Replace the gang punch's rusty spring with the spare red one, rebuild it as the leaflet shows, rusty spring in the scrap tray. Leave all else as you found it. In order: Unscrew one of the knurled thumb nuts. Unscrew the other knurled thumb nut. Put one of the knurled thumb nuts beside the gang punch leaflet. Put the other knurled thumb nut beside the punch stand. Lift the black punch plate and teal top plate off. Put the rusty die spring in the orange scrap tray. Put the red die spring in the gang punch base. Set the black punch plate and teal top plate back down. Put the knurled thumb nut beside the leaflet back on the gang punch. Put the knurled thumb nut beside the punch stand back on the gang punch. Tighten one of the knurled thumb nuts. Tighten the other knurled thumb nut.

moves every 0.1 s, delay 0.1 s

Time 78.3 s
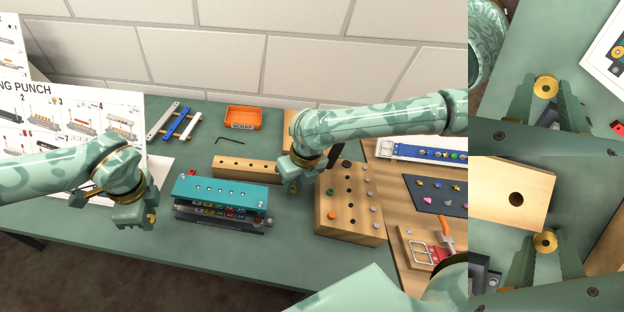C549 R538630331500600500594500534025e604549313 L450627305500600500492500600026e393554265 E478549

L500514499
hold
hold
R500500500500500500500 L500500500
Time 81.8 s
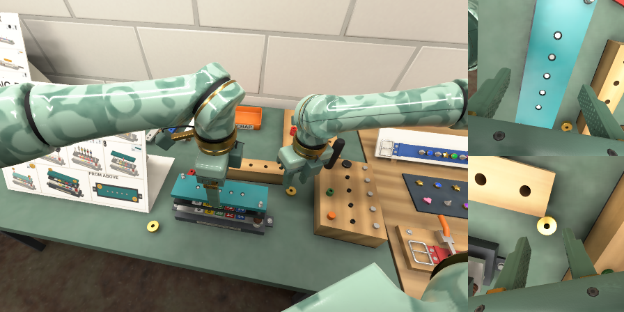C549 R538620331499600501594501534038e606545312 L491601315500600500518500598079e427538283 E478549

L500501500500501500500
L500510500
L500520500
L500527499
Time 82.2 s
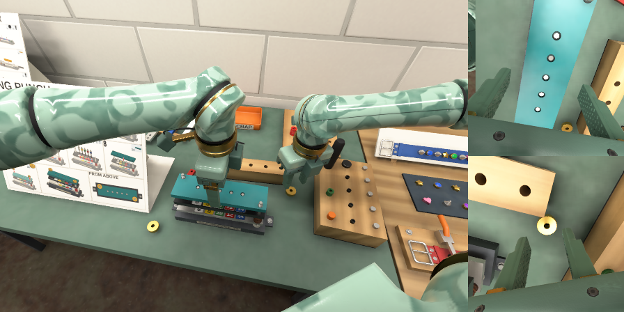C549 R538620331499600501594501534038e606545312 L491604315500600500518500598079e427541283 E478549

L500529499
L500526500
L500521500
L500512499
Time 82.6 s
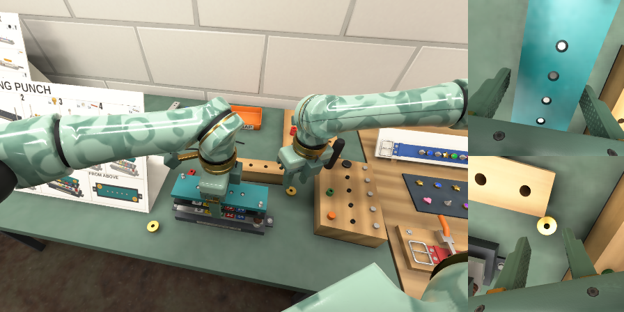C549 R538620331499600501594501534038e606545312 L492615315500600500518500598079e428547283 E478549

hold
hold
L500499500500500500460
L500500500500500500460
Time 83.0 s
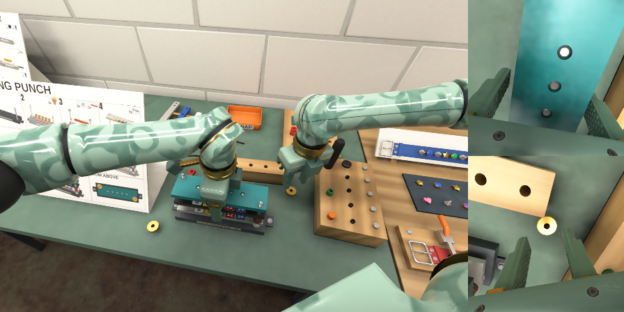C549 R538620331499600501594501534038e606545312 L492618315500600500518500598078e428549283 E478549

L500500500500500500460
L500500500500500500490
L500500500500500500490
L500500500501500500490
hold
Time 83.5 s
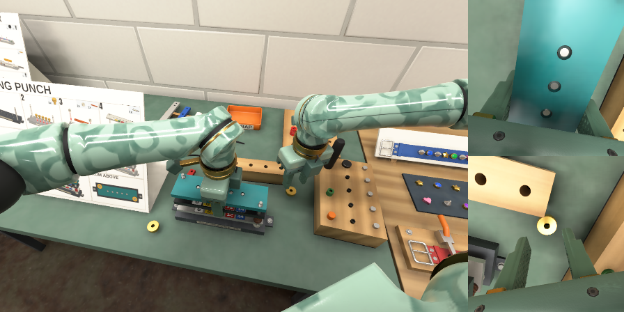C549 R538620331499600501594501534038e606545312 L491618315500600499518501598058e428549283 E478549

hold
L500500500500500500500
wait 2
L500491499
L500482499
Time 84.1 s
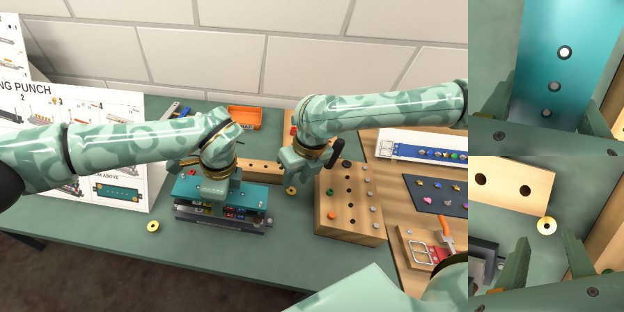C549 R538620331499600501594501534038e606545312 L491618315500600500518500598058e428549283 E478549

L501477500
L501475499
L500483499
L500492500
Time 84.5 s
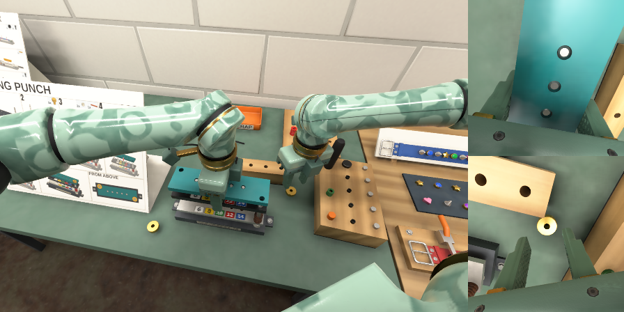C549 R538619331499600501594501534038e606545312 L492609315500600500518500598058e427544283 E478549

hold
hold
R500499500 L500487499
R500498500 L500477499
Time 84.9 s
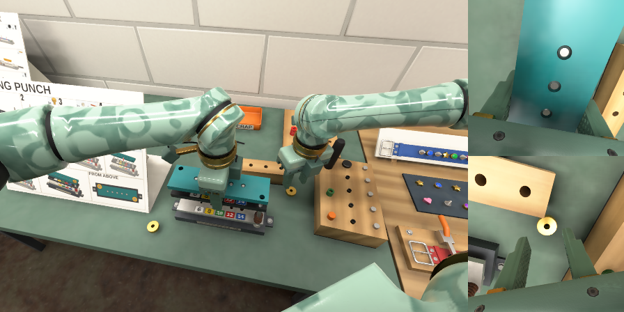C549 R538620331499600501594501534038e606545312 L492609315500600500518500598058e427543283 E478549

R500489499 L499469499
R499478498 L497467499
R496467496502504499500 L489470499
R492461492505509497500 L478476499
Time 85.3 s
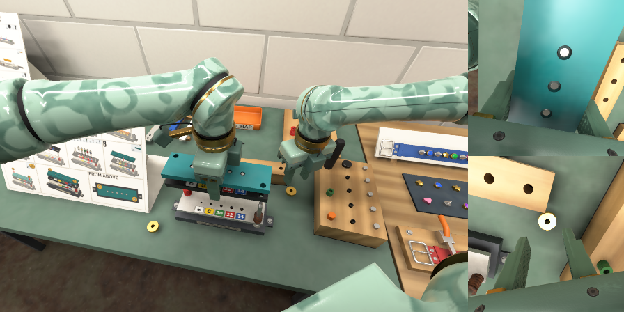C549 R537613331499600501594500533038e607544311 L490597315500600500518500598058e426537283 E478549

R483468483510517495500 L465485498
R474478475515525492500e462479528 L456493498
R469486471520529492500e436468537 L453497497
R469491470522530494500e415460535 L453497497
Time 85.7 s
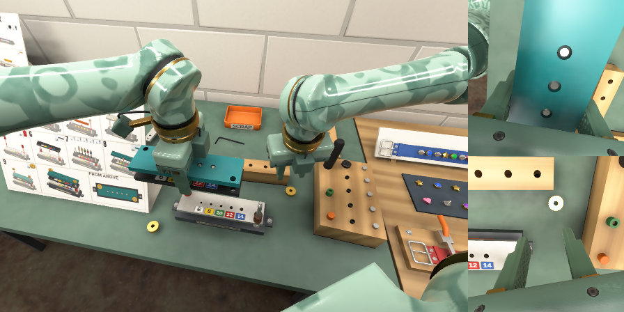C549 R527601321512597522599488497038e591533322 L472593314500600500518500598058e410533277 E478549

R470493470524530497500 L454497498
R471492471525529499500 L455497498
R477493476521522500500 L465496498
R485495482515515501500 L477496497
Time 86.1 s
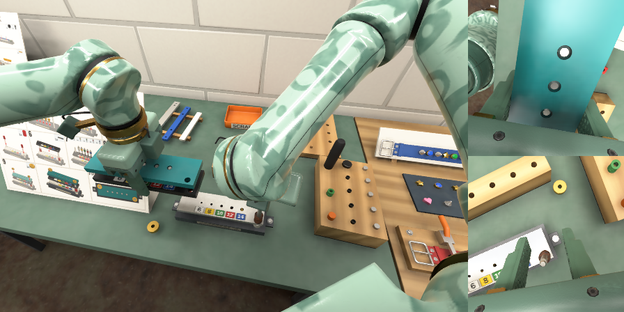C549 R516597310527584547590496456038e548514326 L454593314501600500519500598058e398531269 E478549

R493498490508508502500 L489496499
hold
L501497500
hold
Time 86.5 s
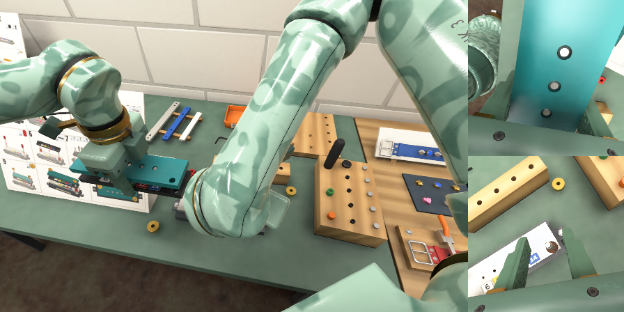C549 R513597308529581551586501450038e538511323 L451593314500600500518500598058e395531267 E478549

hold
hold
hold
hold
R500511500
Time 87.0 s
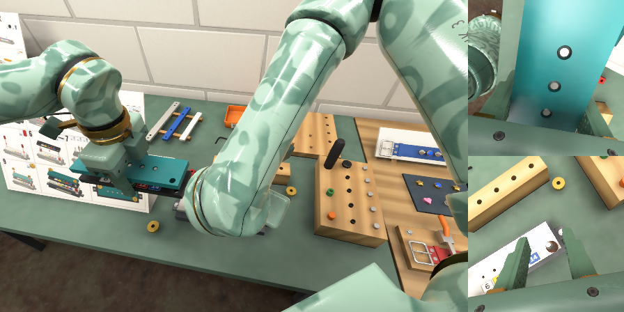C549 R513597308529581551587501450038e538511323 L451593313500600500518500598058e395531267 E478549

R500524500
R500536500e489534508 Le500499500
R501541500500501500500e491541508
R501536499
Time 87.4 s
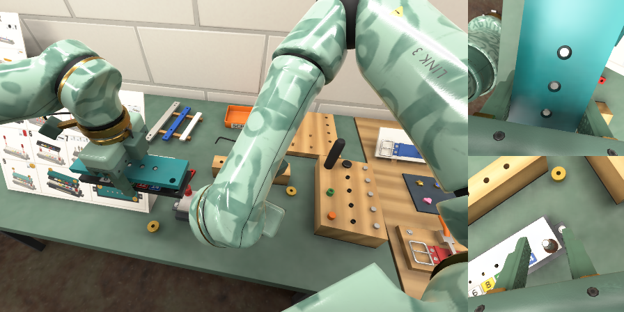C549 R513611308530581551586500449038e534524326 L451593313500600500518500598058e395531267 E478549

R500526499
R500514498
hold
R501499499
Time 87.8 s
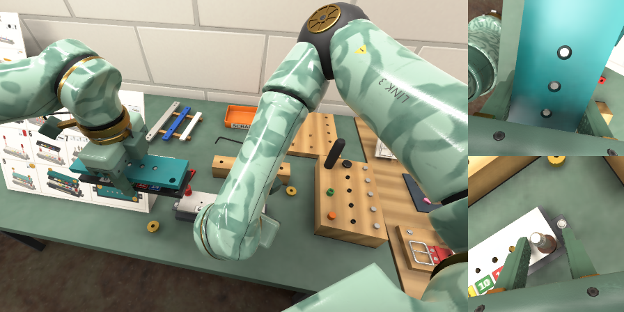C549 R513619308530581551586500449038e532531327 L451593313500600500518500598058e395531267 E478549

R501499500500499500462
hold
hold
R500499499
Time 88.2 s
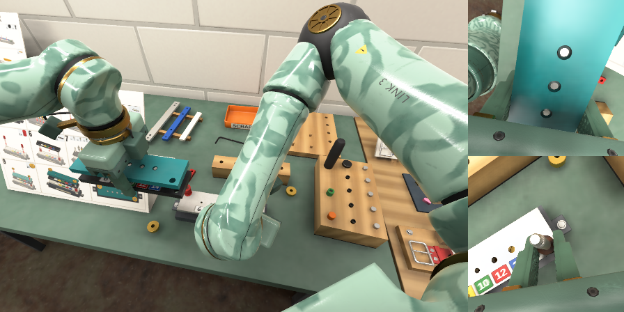C549 R513619308529581551587500450018e533531327 L451593313500600500518500598058e395531267 E478549

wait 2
R500488499
R500475499
R500465500
R500460500e512466495 Le500499500
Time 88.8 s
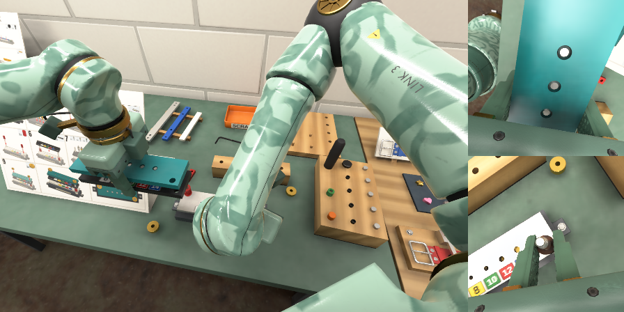C549 R513612308529581551587500450018e533526326 L451593313500600500518500598058e395531267 E478549

R499458500500500500500
R499460502
R499471510500498500500
R500485521499495500500
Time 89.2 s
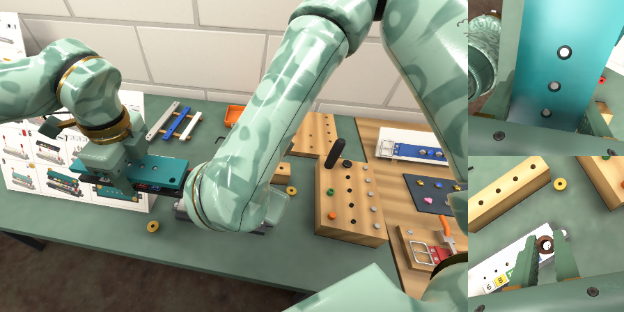C549 R513595309529581551587500450018e540511324 L451593313500600500518500598058e395531267 E478549

R499500537498491501500
R498510551498488502500
R498515559498486502500e555545511 Le501498500
R498516561499484502500
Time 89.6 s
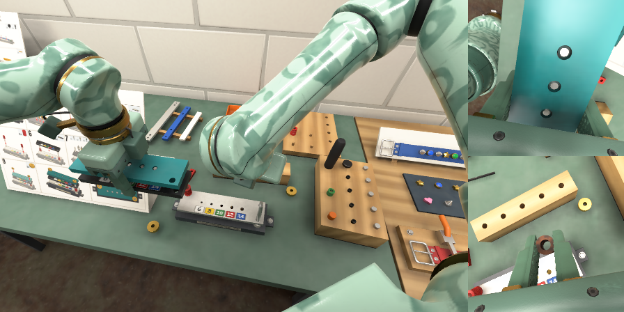C549 R512596327521584551593499463018e557517327 L451593313500600500518500598058e395531267 E478549

R498516562500484502500
R499516564501484502500
R499515564501484502500
R498515563502484502500
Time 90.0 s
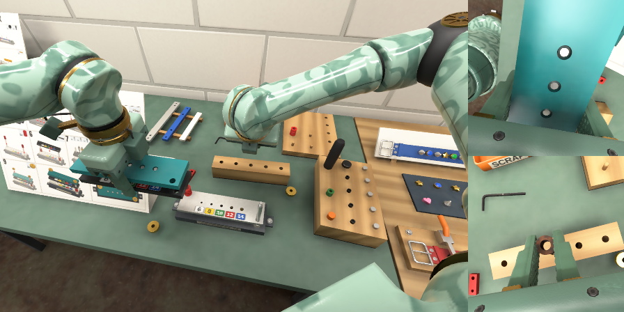C549 R511605358507585552599499488018e577537327 L451593314500600500518500598058e395532267 E478549

R497515562502484502500
R497515563502483502500e500514500
R497514562503484502500
R497514562504484502500
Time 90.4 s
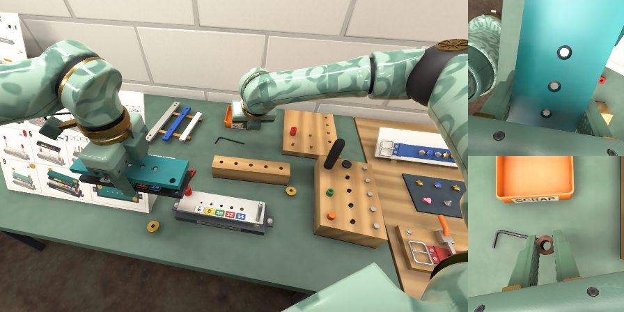C549 R510610382495584553600500509018e578542327 L451593313500600500518500598058e395532267 E478549

R497513559505485502500
R498512553505486502500
R498508541504489501500
R498505528503493501500
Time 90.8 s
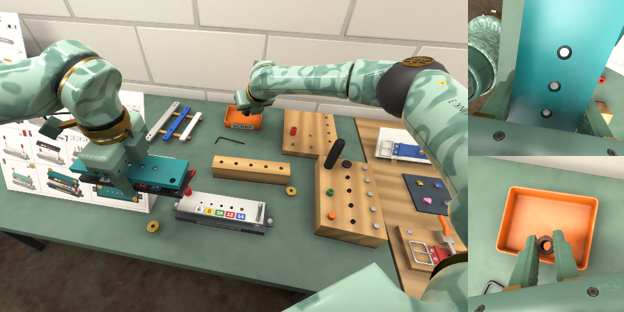C549 R509617408482582555595500531018e569550329 L451593313500600500518500598058e395532267 E478549

R498502514
hold
hold
hold
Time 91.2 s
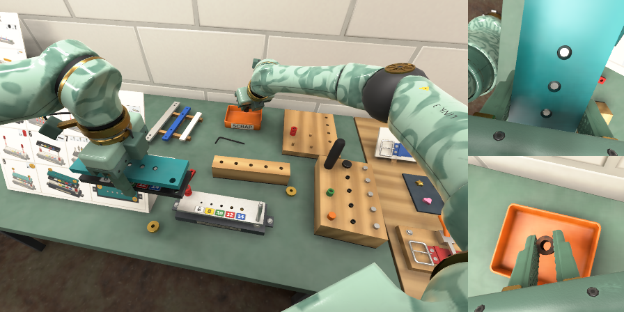C549 R508618411480581555594500533018e566552329 L451593313500600500518500598058e395532267 E478549

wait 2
R497507500
R495515501
R496518501
R499516500
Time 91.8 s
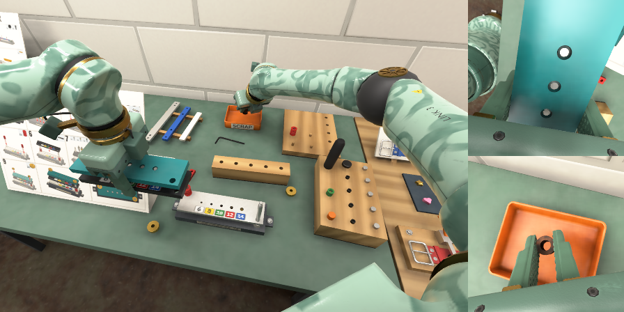C549 R507621412480581555594501533018e563554329 L451593313500600500518500598058e395532268 E478549

R500512499
R501508499
R501504499
hold
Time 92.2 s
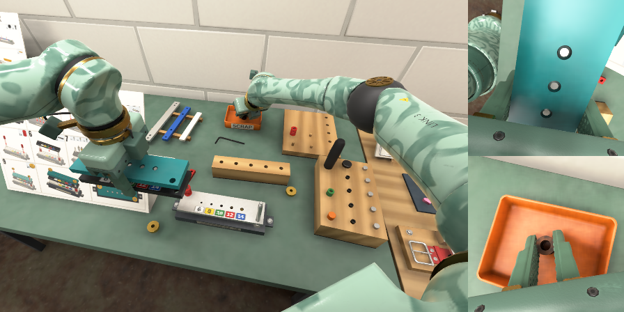C549 R507627412480581555594501533018e561558328 L451593313500600500518500598058e395532267 E478549

hold
R500499499501500500518
hold
R500499499500500500500
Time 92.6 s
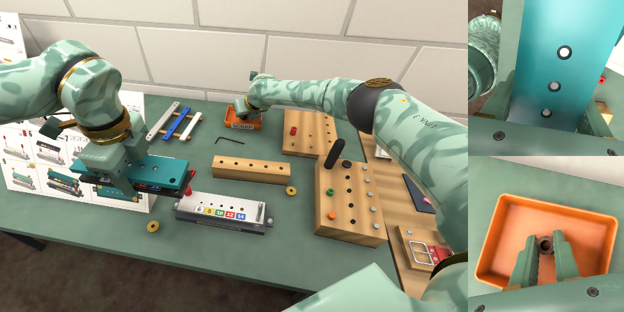C549 R507628412480581556594500533023e561558328 L451593313500600500518500598058e395532267 E478549

hold
R500492499
R500481499e505487503
R505473497499503500500
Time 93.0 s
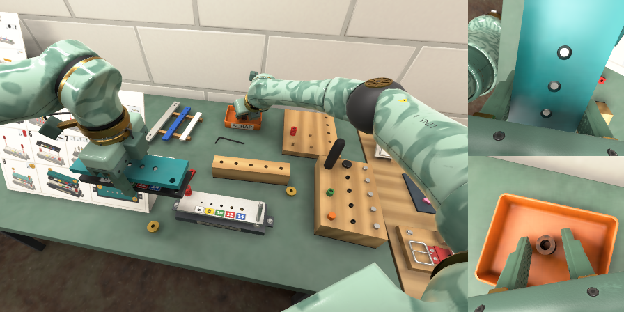C549 R507627412480581555594500534036e561557328 L451593313500600500518500598058e395532267 E478549

R512472492496509500500
R524478484494519500500
R539487476492531499500
R549494470492540499500
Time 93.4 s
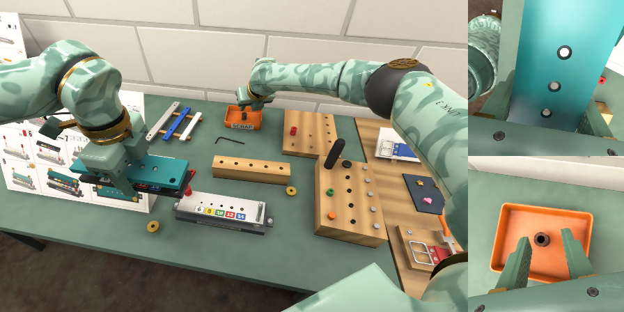C549 R514616408491584554599502513036e570548329 L451593313500600500518500598058e395532267 E478549

R553496467495544498500
R554496466499545496500e515486497
R552495467502544495500e510486498
R546495471504538495500
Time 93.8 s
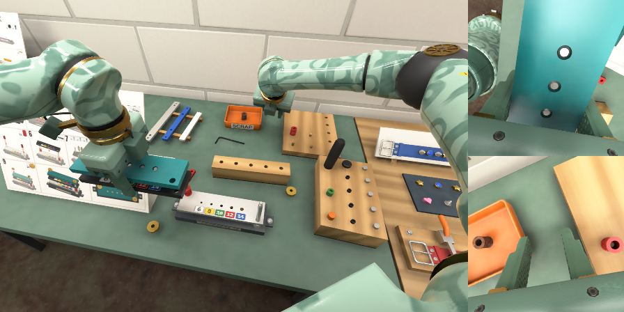C549 R534614396521586547591500459036e577543327 L451593313500600500518500598058e395532267 E478549

R535496478505529495500
R521498486503518496500
R509499494
R502499498500502499500
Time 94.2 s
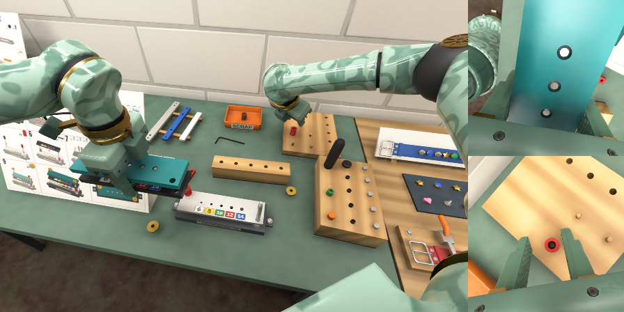C549 R549613387544581538564501424036e580540327 L451593313500600500518500598058e395532267 E478549

hold
hold
R500506500
R499513500
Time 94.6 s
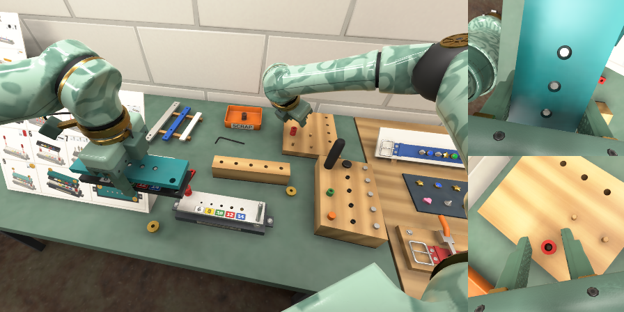C549 R549613387545581538564500423036e579541327 L451593313500600500518500598058e395532267 E478549

R499517500
R499518499
R500517499
R500513499
